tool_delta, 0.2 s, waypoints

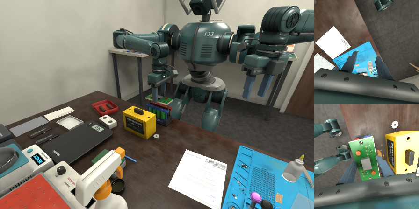R 10 310 635, 0 100 0, -57 0 -82, 55. L 315 204 448, 0 100 0, 97 0 25, 50. Base. Camera 436, 0 48 88, 100 0 0

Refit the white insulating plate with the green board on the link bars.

R500500505500500500491 L500500500 B500500500
